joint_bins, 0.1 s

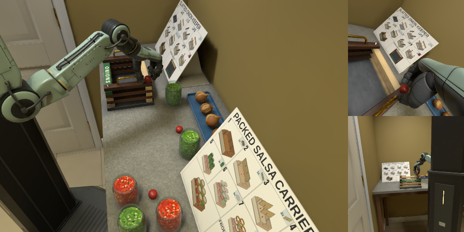R joints -67 -4 116 -1 -75 2, 245 432 137, 0 0 -100, 42 91 0, 30, tips 19 31 149, 31 80 150, 8 80 150, -13 48 79. Torso joints 828. Base. Camera 674 -303 711, -28 68 -68, 91 40 2

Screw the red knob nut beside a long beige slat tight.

135 131 126 146 123 99 63 128 128 128 128 128 128 128 128 128 128 128 128 128 128 128 128
